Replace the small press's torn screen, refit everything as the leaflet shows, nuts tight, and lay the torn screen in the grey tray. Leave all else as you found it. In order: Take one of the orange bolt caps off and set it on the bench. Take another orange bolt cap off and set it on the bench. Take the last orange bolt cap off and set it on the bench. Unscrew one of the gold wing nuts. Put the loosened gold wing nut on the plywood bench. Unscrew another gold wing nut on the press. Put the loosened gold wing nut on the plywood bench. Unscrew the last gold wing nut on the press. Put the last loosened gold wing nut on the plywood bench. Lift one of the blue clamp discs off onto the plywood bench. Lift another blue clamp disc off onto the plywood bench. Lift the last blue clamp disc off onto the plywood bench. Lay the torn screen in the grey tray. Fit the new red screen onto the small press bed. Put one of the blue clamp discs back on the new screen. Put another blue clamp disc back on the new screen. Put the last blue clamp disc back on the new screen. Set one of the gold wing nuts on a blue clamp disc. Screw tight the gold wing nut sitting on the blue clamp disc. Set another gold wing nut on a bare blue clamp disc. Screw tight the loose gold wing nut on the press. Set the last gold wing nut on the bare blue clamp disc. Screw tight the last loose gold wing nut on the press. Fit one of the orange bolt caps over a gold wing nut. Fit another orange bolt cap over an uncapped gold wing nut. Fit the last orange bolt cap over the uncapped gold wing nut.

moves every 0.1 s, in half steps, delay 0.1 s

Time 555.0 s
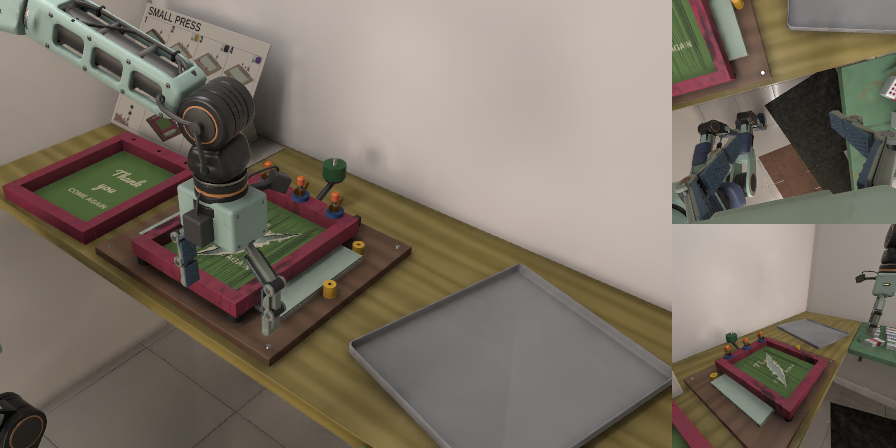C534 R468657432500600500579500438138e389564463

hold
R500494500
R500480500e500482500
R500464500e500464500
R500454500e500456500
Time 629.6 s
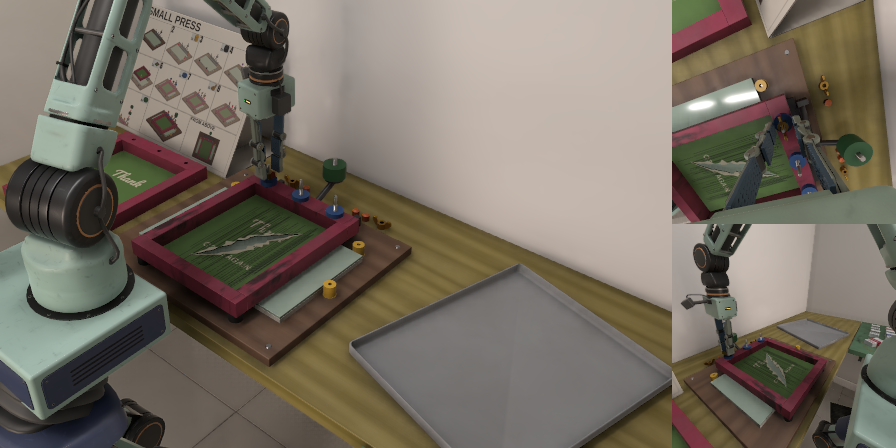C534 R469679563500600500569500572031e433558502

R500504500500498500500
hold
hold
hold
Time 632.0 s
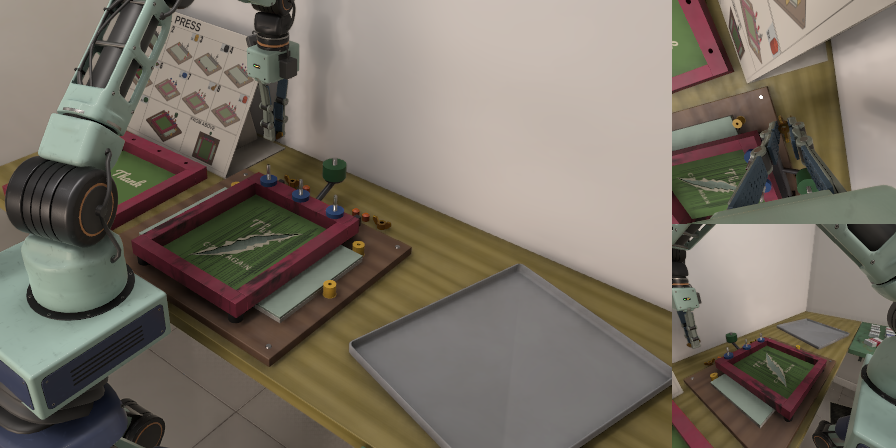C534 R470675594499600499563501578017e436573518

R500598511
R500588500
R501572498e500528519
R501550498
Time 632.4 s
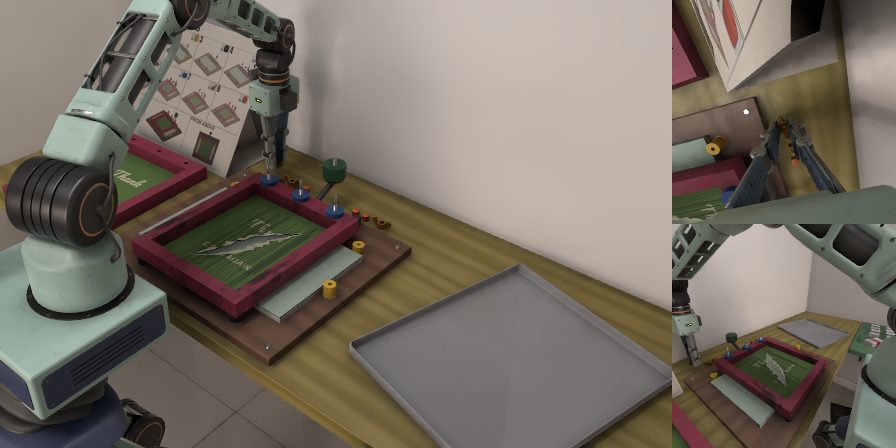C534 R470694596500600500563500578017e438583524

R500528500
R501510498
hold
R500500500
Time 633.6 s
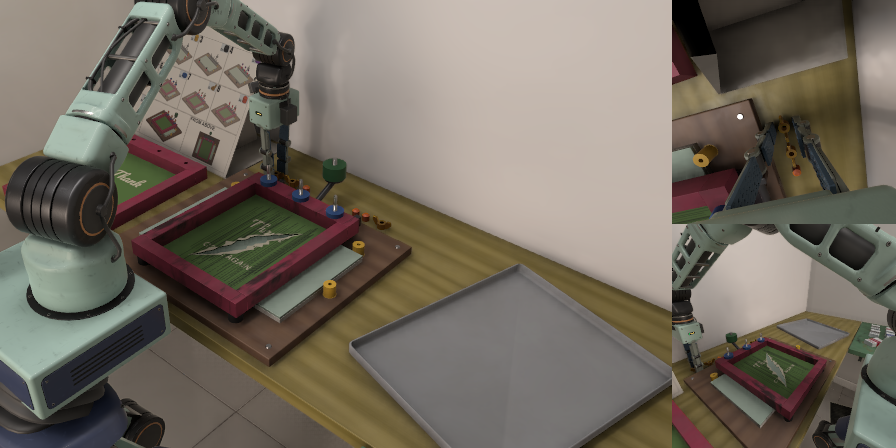C534 R470698596500600500563500578031e438585526

R500428500
R500406500
R501398496
R500402489500500500516
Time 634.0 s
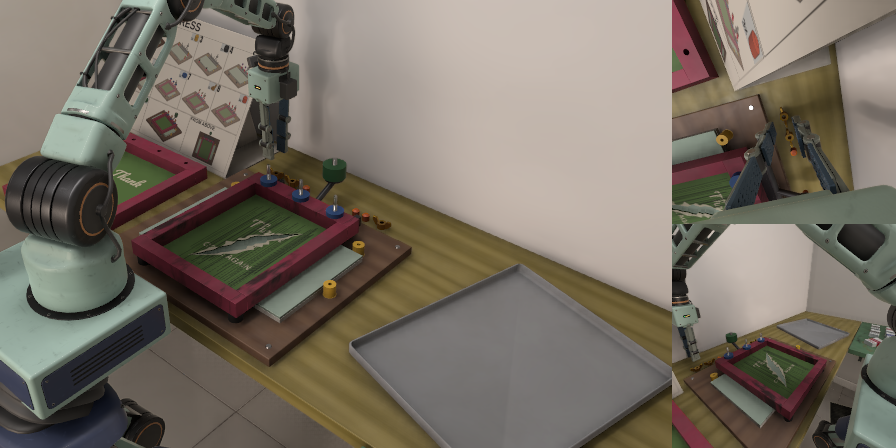C534 R470682596500600501563499578031e437579522

R498426465
R497454437
R499478415
R496494403497502501500
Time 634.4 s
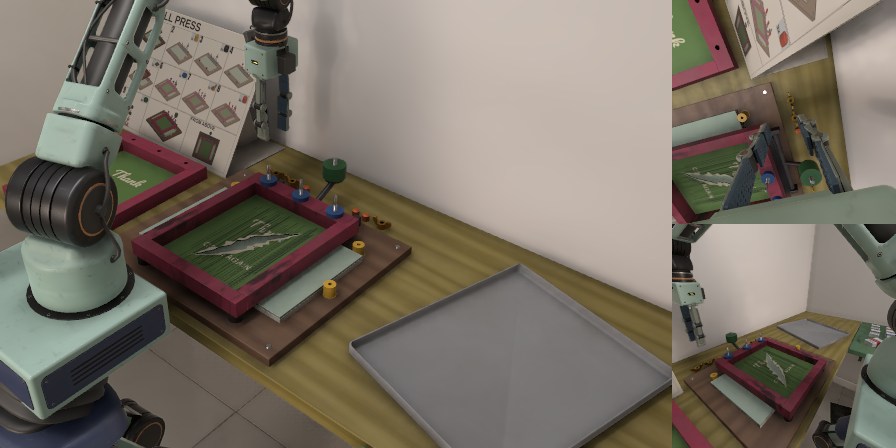C534 R470668586500600501563499578047e435568513

R495506401
R498516410
R499538438
R498556465
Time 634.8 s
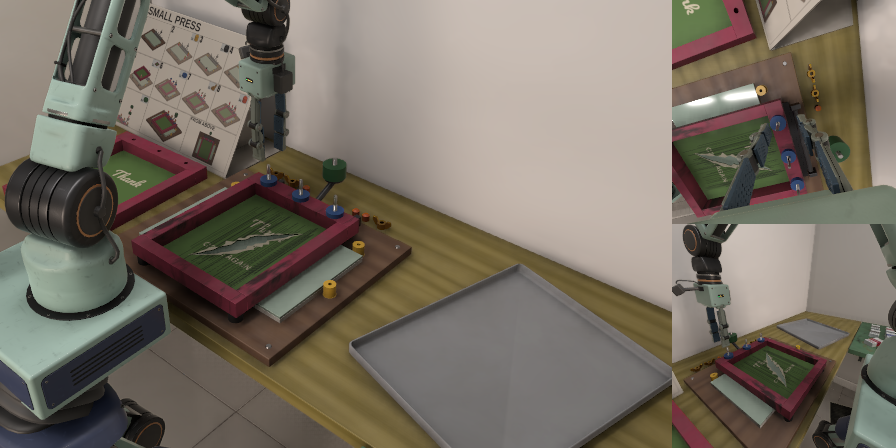C534 R470670566500600501564499577047e432557500

R499560485
R499550496e503516522
R500532500
R499514502500500500476
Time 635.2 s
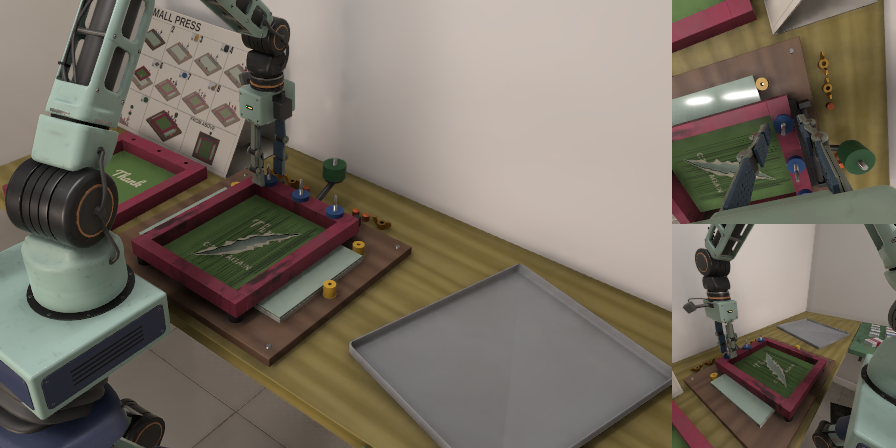C534 R469682563500600500563500577047e434559503

hold
R500500500501498498500
hold
hold
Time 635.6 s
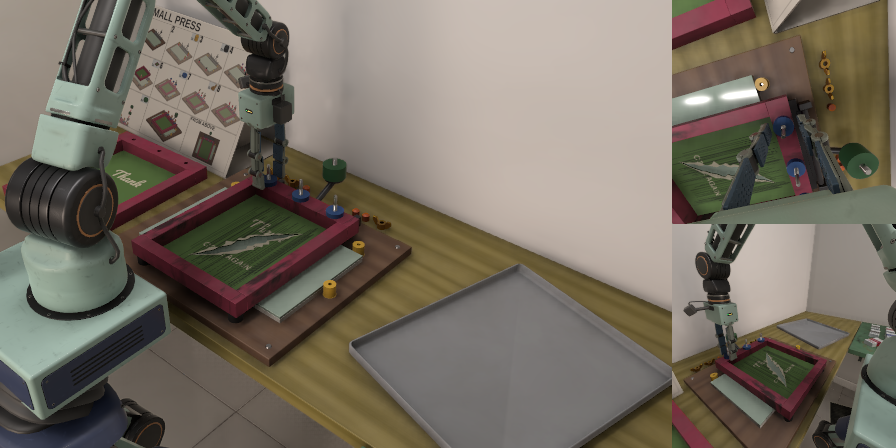C534 R469683563500600500563500578045e434559503

hold
hold
hold
hold
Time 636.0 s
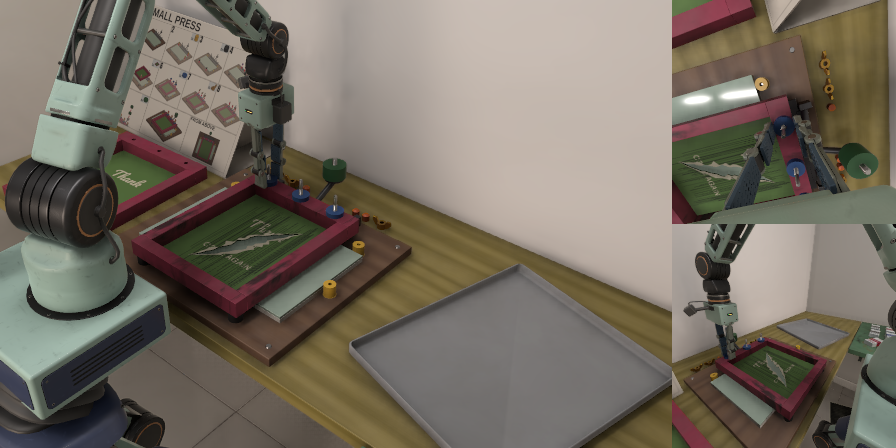C534 R469682563500600500563500578034e433559503

hold
hold
R497500501
hold
R500500500
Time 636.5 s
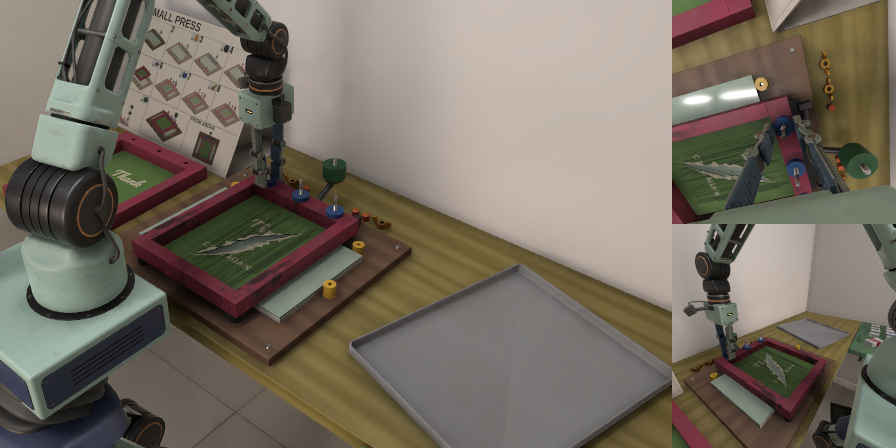C534 R469682563500600500563500578033e433559503

hold
R500498500
R500484500
R500468500
R500450500
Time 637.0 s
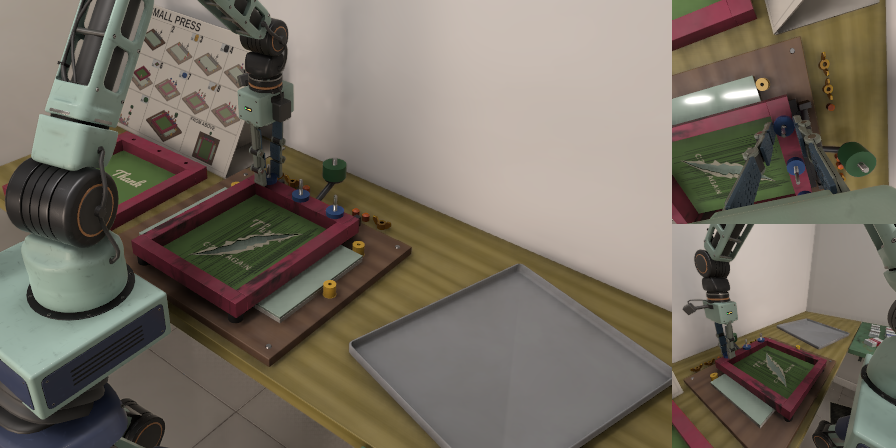C534 R469680563501600500563500578033e433558503

R503440503
R517446519
R535464538
R556482558
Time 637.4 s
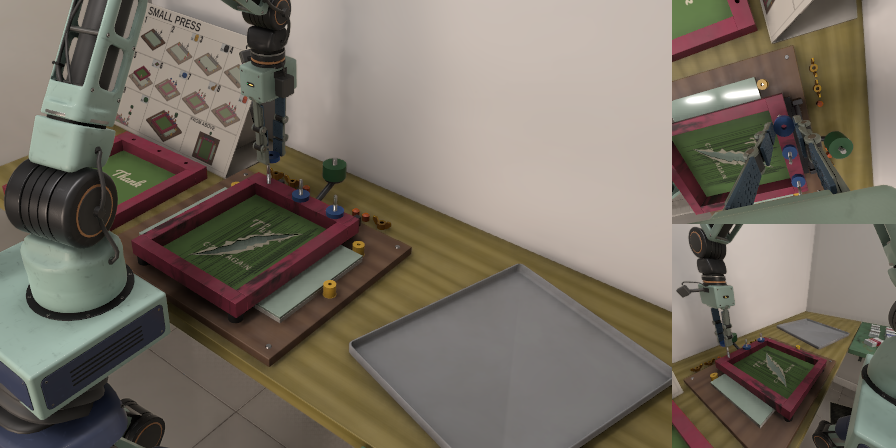C534 R472669566501600500563499578033e432556499

R569494574
R575502580
R576510578
R565534568
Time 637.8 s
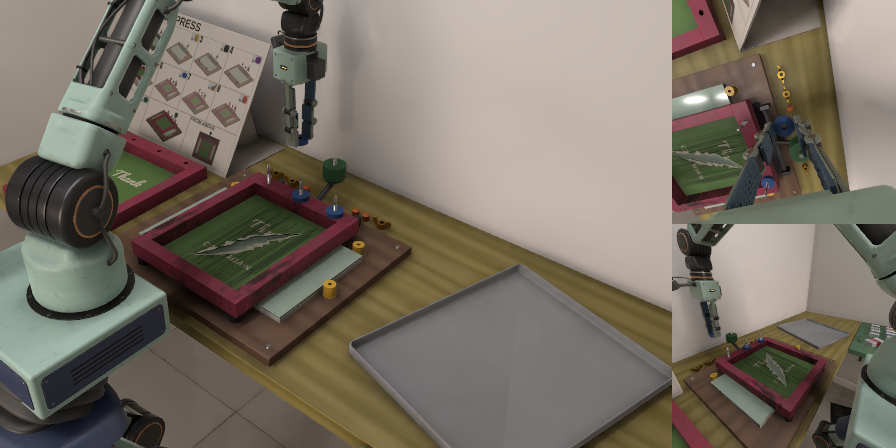C534 R486668582500600499563501578033e441568510

R553564555
R530588534503500499500
R514602515
R503600503e505538521
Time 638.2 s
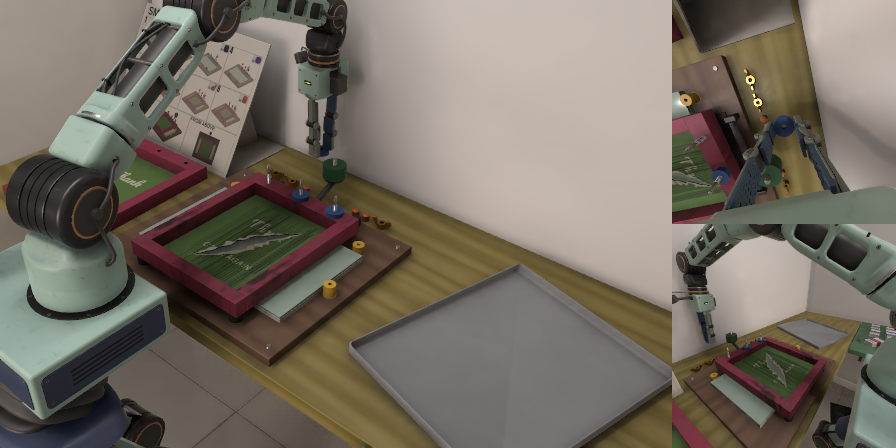C534 R496683592500600499563501578033e450586521

R500584500
R499554502
R500528500
hold
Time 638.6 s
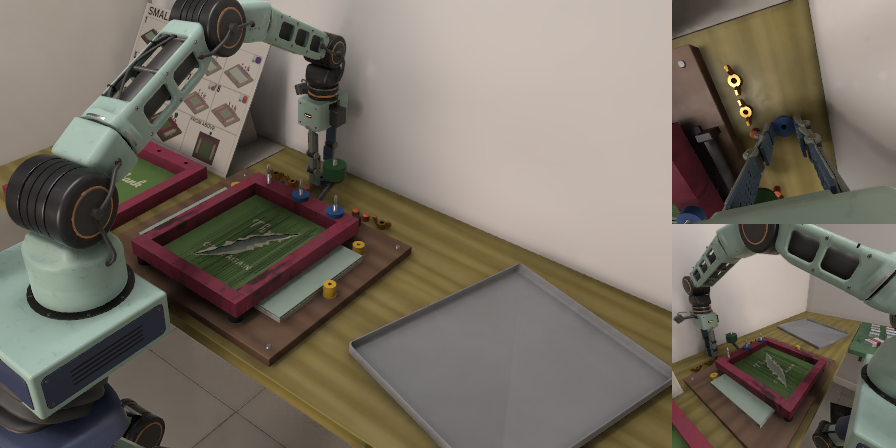C534 R496698592500600500563500578033e451593524

R500502500
hold
hold
R500500500500500500514
hold
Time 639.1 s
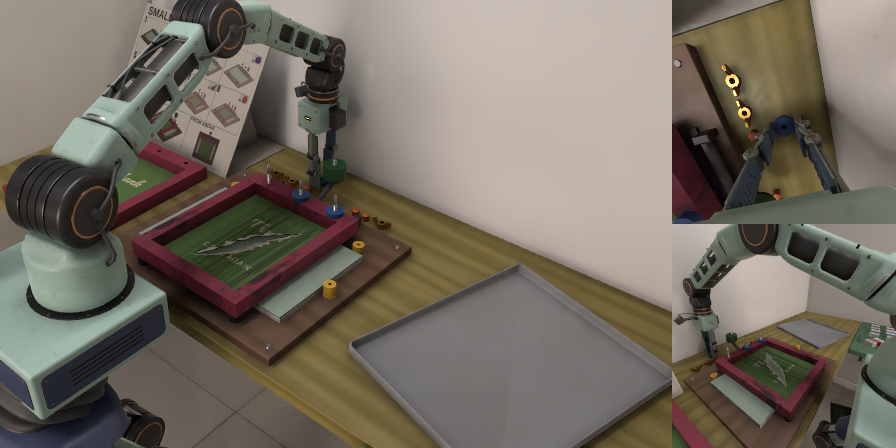C534 R496699592500600500563500578033e451594525

hold
hold
R501496498
R501478498
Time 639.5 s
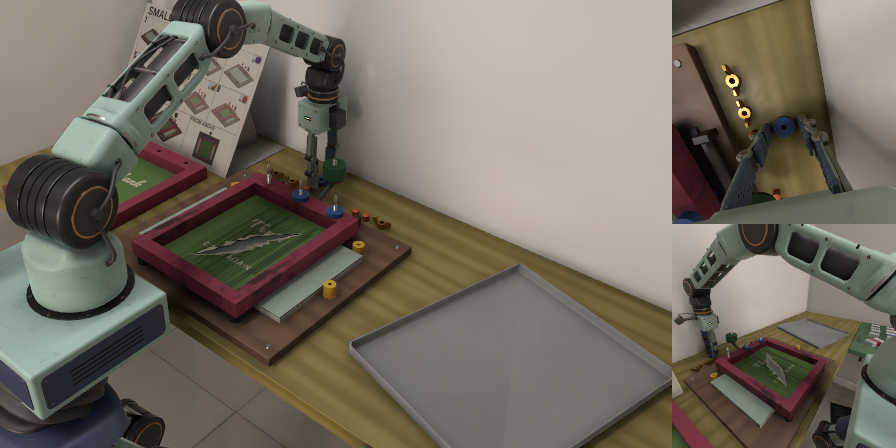C534 R496699592500600500563500578048e451594525

R500456500
R500428500
R500408500
R499398496
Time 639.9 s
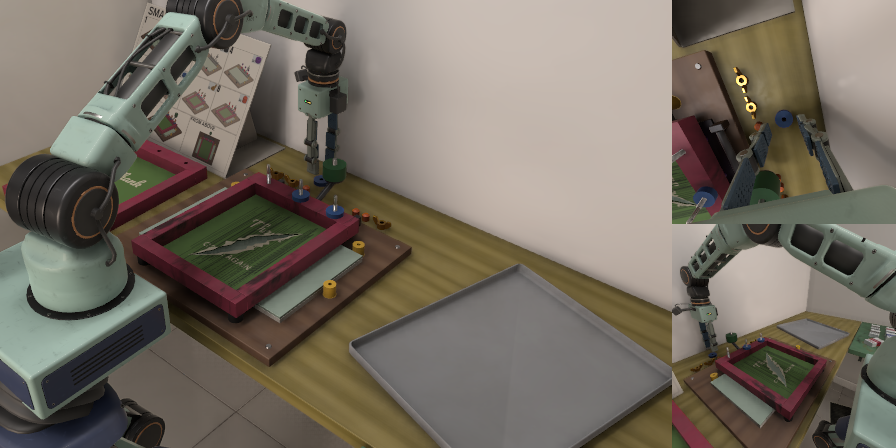C534 R496687592500600500563499578048e450589523

R498404489
R491426465
R486454440
R481478417
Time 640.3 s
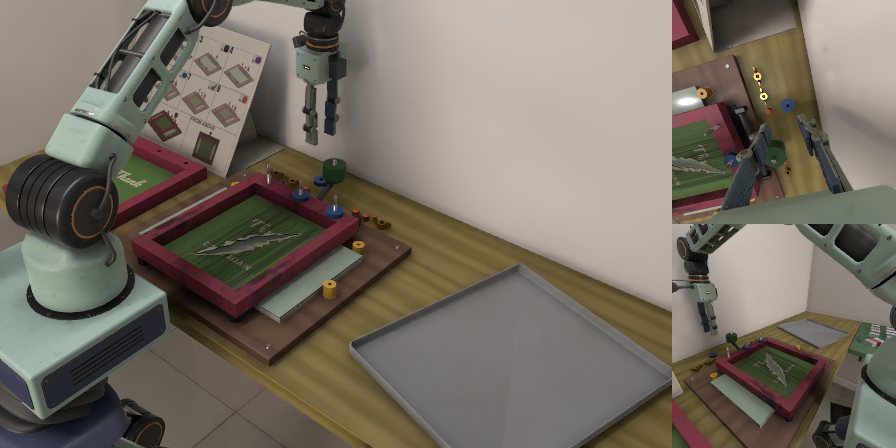C534 R495669587500600501563499578048e448579517

R477494405
R474500399e468434442
R476502400497502501500
R477508405
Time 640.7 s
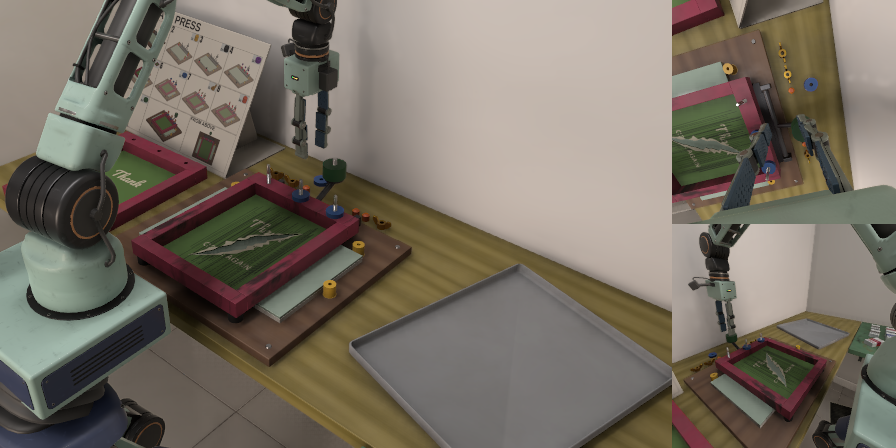C534 R490667566501600501563499578048e442562504

R481518417
R487538442
R492556468
R496558488
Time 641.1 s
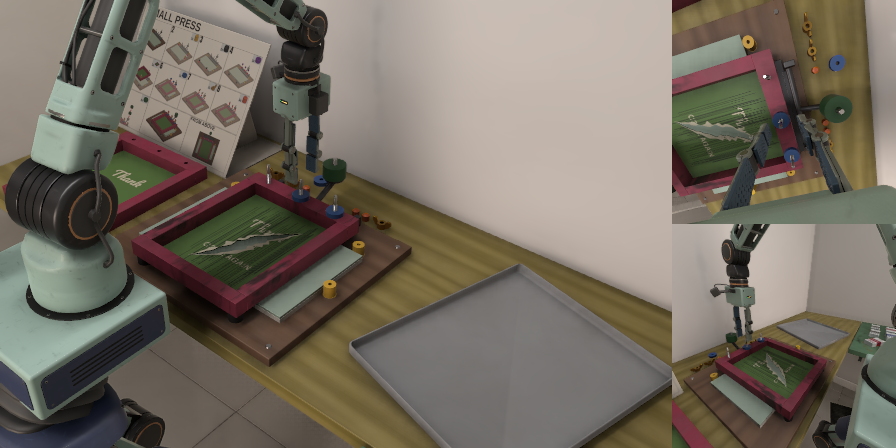C534 R486675550500600500563500577048e439556495

R499548496500500500500
R500530500
R502514501500500500476
R500504500
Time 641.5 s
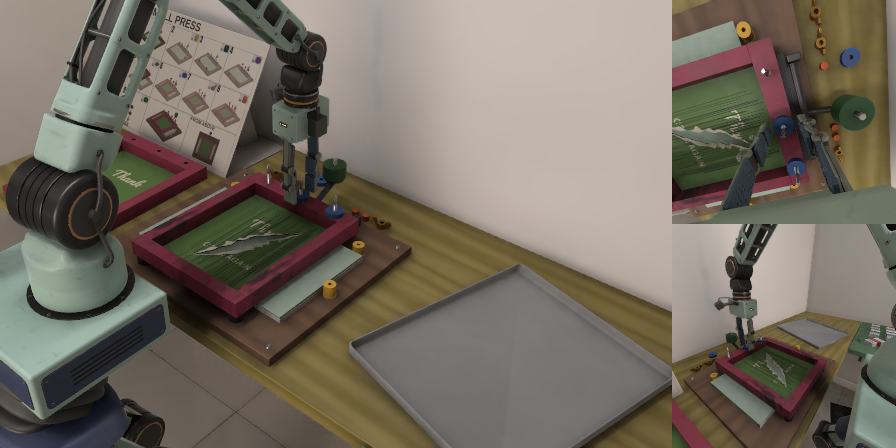C534 R486682550500600500563500577046e441558497

R500500500500498500500
hold
hold
hold
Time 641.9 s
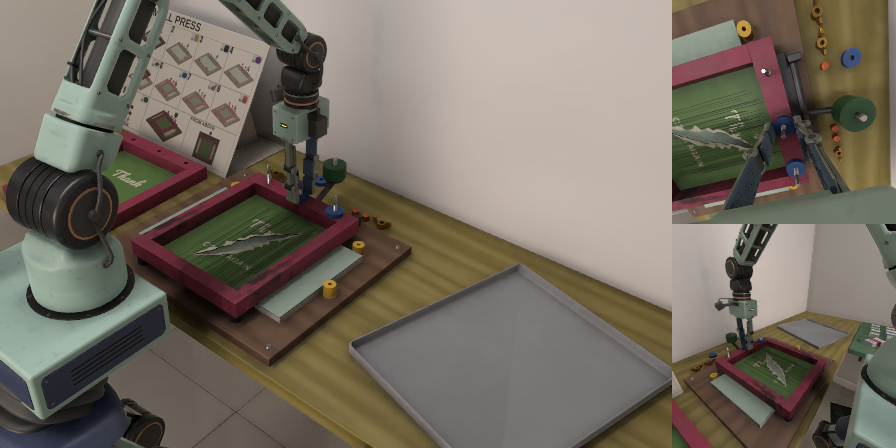C534 R486682550500600500563500578034e441558497

hold
hold
R500486500
R500468500
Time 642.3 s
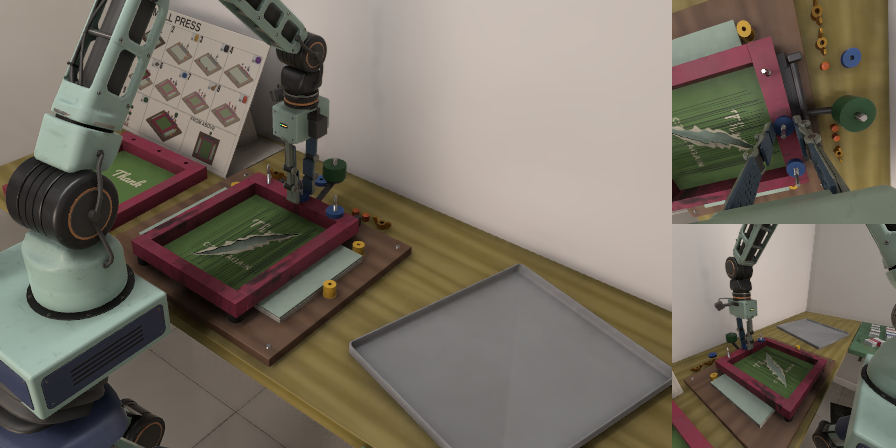C534 R486682550500600500563500578033e441558497

R500448500
R502438501
R516448510
R537466522
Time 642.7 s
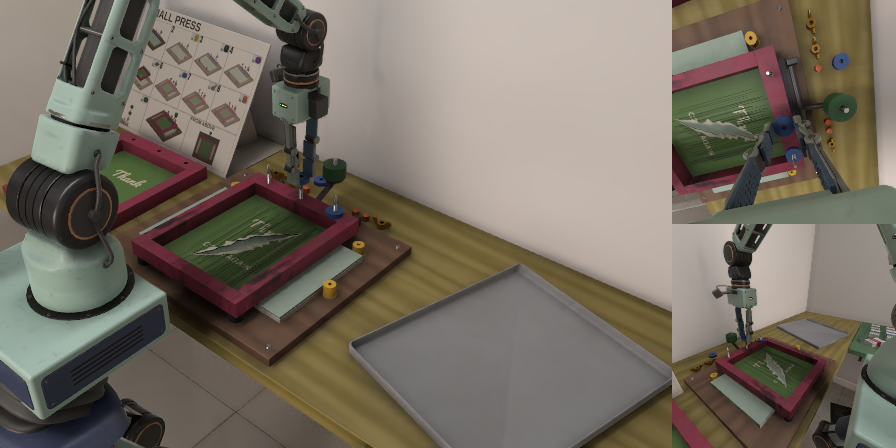C534 R487671550500600500563499578033e439554493

R562484535
R578492543
R585498547
R584502549
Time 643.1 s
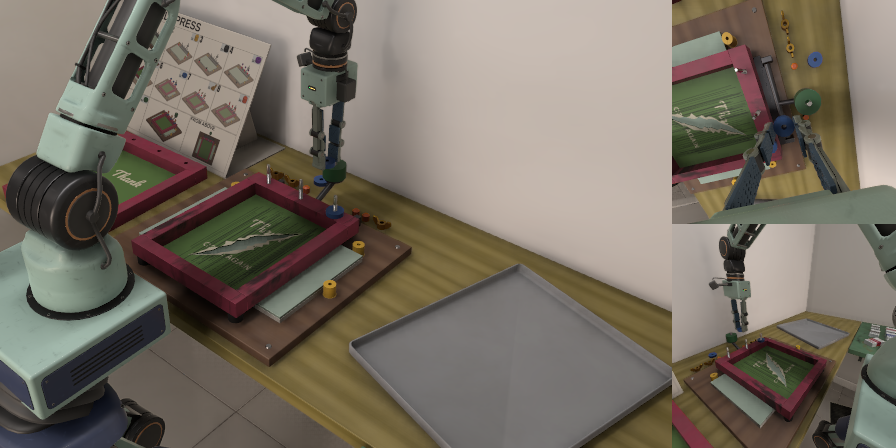C534 R501667558499600500563501578033e445560498

R584510549e550568545
R579520545e548576543
R564546536
R546570525
